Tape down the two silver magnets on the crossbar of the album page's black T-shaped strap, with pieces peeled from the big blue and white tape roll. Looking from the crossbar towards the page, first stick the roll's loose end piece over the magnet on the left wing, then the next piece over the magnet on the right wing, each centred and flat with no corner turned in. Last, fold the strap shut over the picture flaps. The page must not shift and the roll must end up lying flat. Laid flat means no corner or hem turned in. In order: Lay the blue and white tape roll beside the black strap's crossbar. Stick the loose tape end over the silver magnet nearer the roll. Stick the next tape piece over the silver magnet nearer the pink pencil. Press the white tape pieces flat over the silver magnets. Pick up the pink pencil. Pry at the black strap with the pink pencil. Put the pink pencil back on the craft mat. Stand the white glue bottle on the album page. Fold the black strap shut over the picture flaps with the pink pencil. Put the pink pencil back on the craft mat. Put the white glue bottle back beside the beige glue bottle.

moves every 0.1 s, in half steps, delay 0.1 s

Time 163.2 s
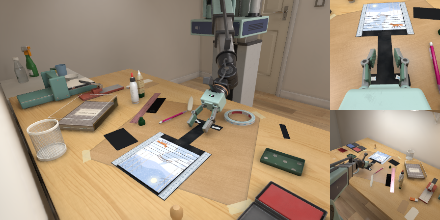C525 R523588404442549435425500567048e559548462

R501508502491500508500
R503506500492498507500
hold
R500504500
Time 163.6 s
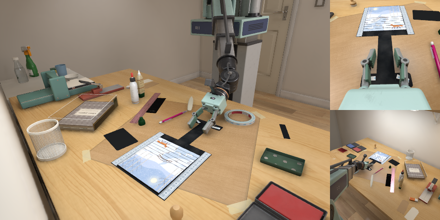C525 R523590404440543433425500566048e560553463

hold
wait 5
R498500501
hold
hold
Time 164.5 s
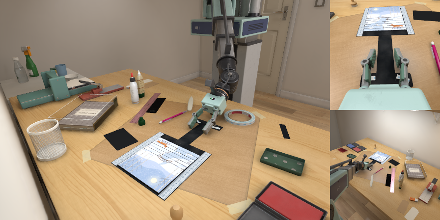C525 R523590404440543432425500566048e560553464

hold
hold
hold
R500500500500502500495
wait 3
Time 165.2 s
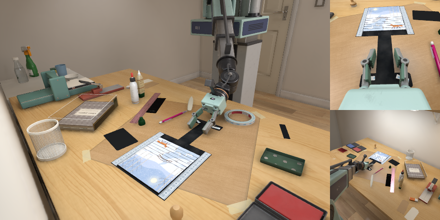C525 R523590404440543433425500567047e560553464

R500500500500500500497
hold
hold
R500500500500500500490
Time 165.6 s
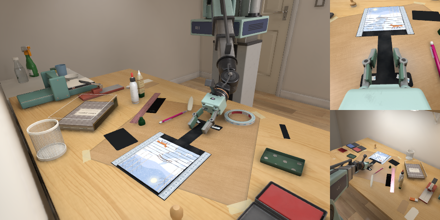C525 R523590404440543433426500567042e561553464

R500500500500500500504
R500502497500500500510
hold
hold
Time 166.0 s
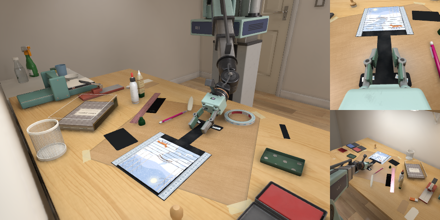C525 R523590404440543433425500567045e561553464

R500500500
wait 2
R500500500500500500505
hold
R502498499
hold
R500500500
hold
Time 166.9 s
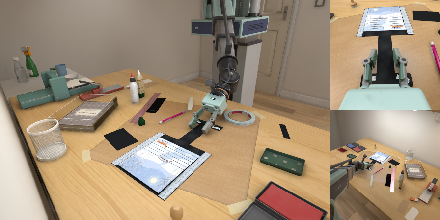C525 R523590404440543433426500567043e561553463

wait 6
R502502499
hold
R502504499
R500504500
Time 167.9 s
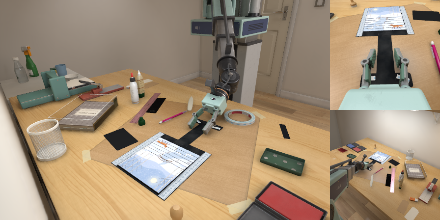C525 R523590404440543433426500567048e561554463

hold
R500504500500498500500
hold
hold
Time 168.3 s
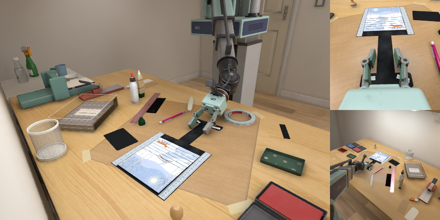C525 R523590404440542432425500566048e561554463

R500504500500500500500
hold
hold
hold
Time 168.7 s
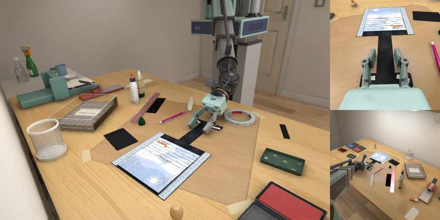C525 R523590404440542432425500566048e561554464

R500502500
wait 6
R500502500502500499497
R500502500502500499497
R500502500500500500497
hold
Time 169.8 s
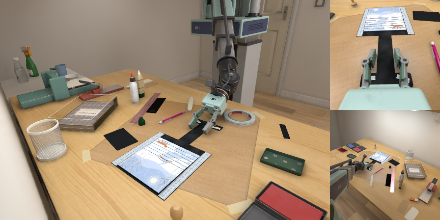C525 R524590404440542432425500566045e561554464

hold
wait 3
R499502498502500499503
hold
hold
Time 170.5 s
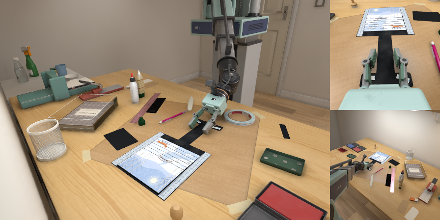C525 R524590404440542432425500566045e561554464

hold
hold
hold
R498502501500500500495
hold
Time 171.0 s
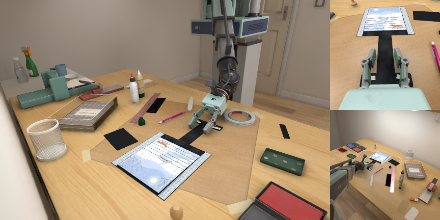C525 R524590404440542432425500566048e561554464

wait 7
R499500498
hold
hold
hold
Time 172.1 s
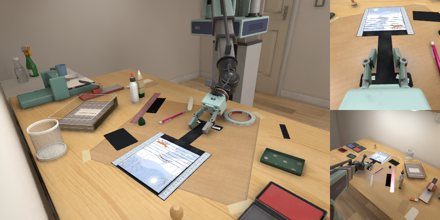C525 R523590404440542432425500566044e561554464

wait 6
R500498500502500499500
R500496500505500496500
R500492500508500493500
R499490498511500491500
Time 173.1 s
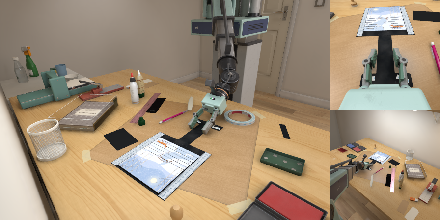C525 R523590404440543432425500566043e560553463

R497488497514500488500
R497490497
R499494498506500495500
hold
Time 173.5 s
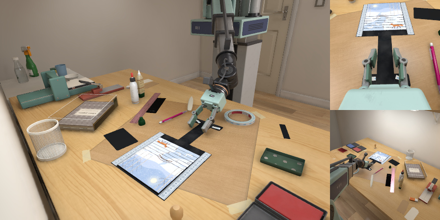C525 R523588403443551436425500566043e559548462

hold
hold
R499494498512500489505
R497488497526500478500
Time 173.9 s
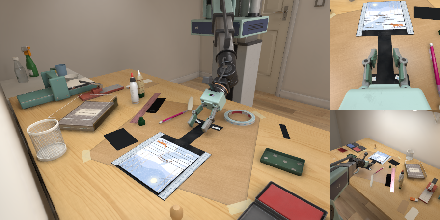C525 R523588403443552436425500566043e559547462

R496484493538500467500
R496486493545500460500
R498492491550500454500
R498498491556498448500
